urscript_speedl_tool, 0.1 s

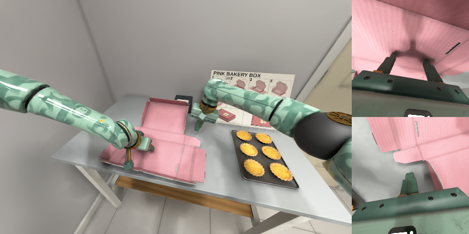R 103 388 421, -20 98 6, -95 -21 22, 0. L -146 440 346, 10 89 45, -98 0 22, 70. Base. Head 12 37. Camera 458, 0 60 80, 100 0 0

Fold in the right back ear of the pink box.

speedl(in_tool([0.016, -0.025, 0.121, 0.00, 0.00, 0.00]), a=5) # right
rq_move(255) # right
speedl(in_tool([0.000, 0.000, 0.000, 0.00, 0.00, 0.00]), a=5) # left
rq_move(92) # left
set_base([0.000, 0.000, 0.00])
set_head([0.00, 0.00])
